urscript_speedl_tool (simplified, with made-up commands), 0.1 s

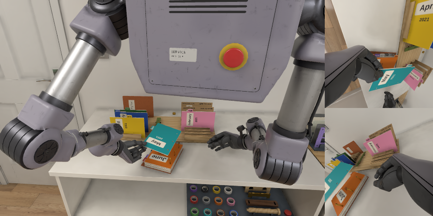R 211 608 804, -88 47 3, 11 15 98, 4, tips 15 37 125, 21 57 125, 5 57 125, -12 57 122, -30 58 110. L -90 575 762, 84 6 54, 18 -97 -18, 0, tips 15 -41 123, 21 -54 125, 5 -52 125, -12 -42 56, -28 -39 51. Base. Camera 690, -1 46 89, 100 2 0

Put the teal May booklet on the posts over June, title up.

right: speedl(in_tool([0.000, 0.000, 0.000, 0.00, 0.00, 0.00]), a=5)
right: rq_move(243)
right: set_thumb([0.000, 0.000, 0.000])
right: set_index([0.000, 0.000, 0.000])
right: set_middle([0.000, 0.000, 0.000])
right: set_ring([0.000, 0.000, 0.000])
right: set_little([0.000, 0.000, 0.000])
left: speedl(in_tool([-0.015, -0.046, -0.008, 0.03, 0.11, -0.15]), a=5)
left: rq_move(255)
left: set_thumb([0.000, 0.000, 0.000])
left: set_index([0.000, 0.000, 0.000])
left: set_middle([0.000, 0.000, 0.000])
left: set_ring([0.000, 0.000, 0.000])
left: set_little([0.000, 0.000, 0.000])
set_base([0.000, 0.000, 0.00])
